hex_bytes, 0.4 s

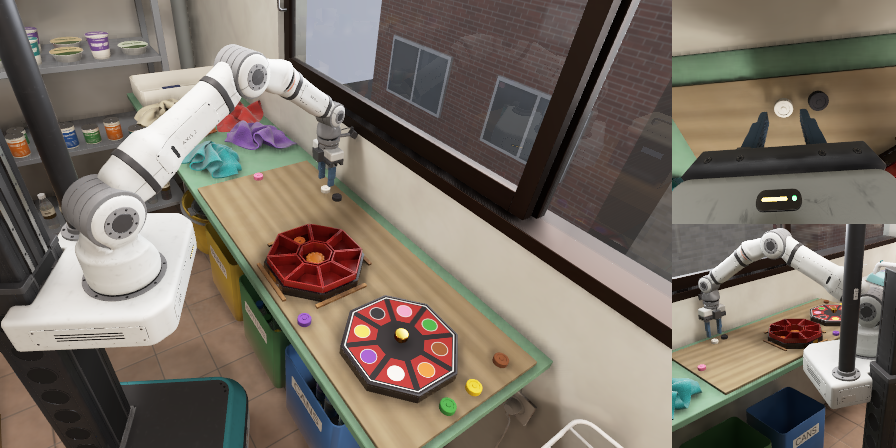R 13 720 1186, 0 100 0, 54 0 -84, 45. Base. Camera 1601, 4 61 79, 100 -6 0

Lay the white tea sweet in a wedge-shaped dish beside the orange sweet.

7FE80A92880080080097F800800800
